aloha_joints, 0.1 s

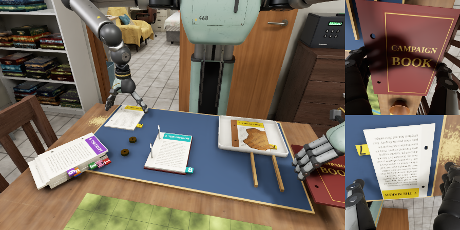R joints 97 81 -126 137 -69 -22 -124, 296 -353 52, 2 -2 -100, -5 -100 2, 126, tips 0 -86 139, 23 84 141, 0 84 141, -23 84 141. L joints 103 35 -123 77 -66 17 40, 615 292 120, 0 -4 -100, 4 100 -4, 126, tips 0 79 143, 23 -72 146, 0 -71 146, -23 -71 146. Torso joints 720. Base. Camera 1013 -24 506, -83 -15 -54, -17 99 -1
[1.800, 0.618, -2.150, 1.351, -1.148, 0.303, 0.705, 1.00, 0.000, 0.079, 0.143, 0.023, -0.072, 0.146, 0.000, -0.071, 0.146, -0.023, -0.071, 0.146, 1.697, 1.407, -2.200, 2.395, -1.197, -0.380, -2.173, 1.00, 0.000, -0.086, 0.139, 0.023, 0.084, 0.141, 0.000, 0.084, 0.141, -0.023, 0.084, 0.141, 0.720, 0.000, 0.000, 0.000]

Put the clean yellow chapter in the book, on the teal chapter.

[1.801, 0.618, -2.150, 1.351, -1.149, 0.304, 0.705, 0.93, 0.000, 0.059, 0.150, 0.023, -0.064, 0.148, 0.000, -0.060, 0.149, -0.023, -0.062, 0.149, 1.688, 1.407, -2.202, 2.381, -1.184, -0.377, -2.190, 1.00, 0.000, -0.084, 0.140, 0.023, 0.082, 0.142, 0.000, 0.082, 0.142, -0.023, 0.083, 0.141, 0.720, 0.000, 0.000, 0.000]
